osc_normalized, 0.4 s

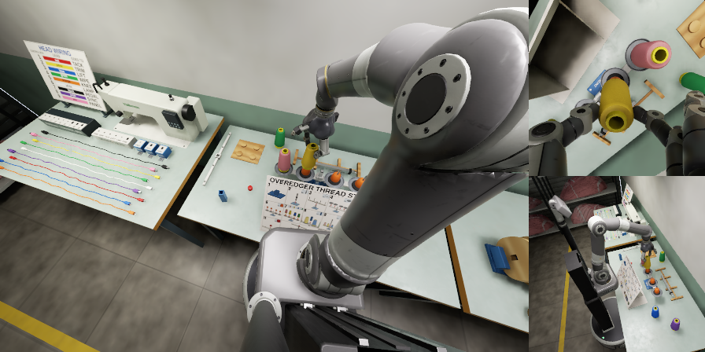R 486 8 1013, 1 -3 -100, 89 46 -1, 44, tips 0 -36 176, 30 106 172, 0 31 178, -30 99 175. Base. Camera 7 162 1567, 51 4 -86, 9 -100 0

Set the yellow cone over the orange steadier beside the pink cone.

[-0.001, -0.010, -0.305, 0.000, 0.000, 0.000, 0.61, 0.000, 0.000, 0.000, 0.000, 0.000, 0.000, 0.000, 0.000, 0.000, 0.000, 0.000, 0.000, 0.000, 0.000, 0.000]
